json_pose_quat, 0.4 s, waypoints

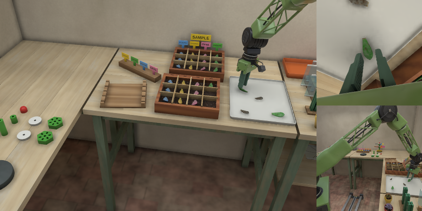R 909 -104 27, -4 12 -99, -36 92 13, 27. Base. Camera -31 787 831, 72 -35 -60, -43 -90 1
{"arm": {"position": [0.909, -0.104, 0.027], "rotation": [0.011, 0.184, -0.981, -0.062], "gripper": 0.027}, "base": [0.000, 0.000, 0.000]}

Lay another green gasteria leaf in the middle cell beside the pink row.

{"arm": {"position": [0.910, -0.104, 0.004]}}
